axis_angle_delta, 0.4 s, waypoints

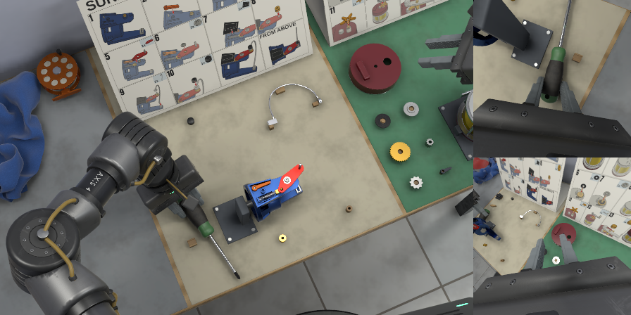R 569 -332 213, 50 50 -71, 71 -71 0, 30. L 510 166 27, -27 -23 -94, -21 96 -17, 33. Base. Camera 152 192 1372, 29 -10 -95, -36 -93 -1

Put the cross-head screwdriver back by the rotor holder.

right position: 0.0 0.0 0.0
left position: 0.0 0.0 -0.2; rotation: -0.84 0.53 -0.08 0.4; gripper: 5.0
base: 0.0 0.0 0.0
